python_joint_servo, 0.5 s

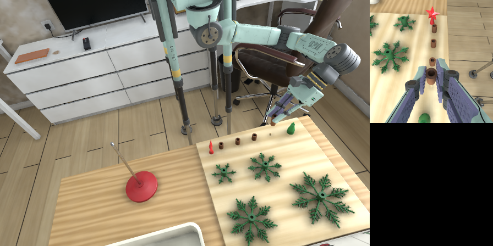R joints -89 71 75 108 61 94 66, 604 119 117, 0 -71 -71, -100 0 0, 16. Torso joints 613. Camera 1044 -230 718, -66 5 -75, 25 96 -15
arm.servo_j([-1.560, 1.233, 1.316, 1.892, 1.067, 1.644, 1.161])
arm.gripper.move(0.016)
torso.move(0.613)

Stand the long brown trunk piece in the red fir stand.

arm.servo_j([-1.527, 1.256, 1.289, 1.943, 1.044, 1.609, 1.079])
arm.gripper.move(0.000)
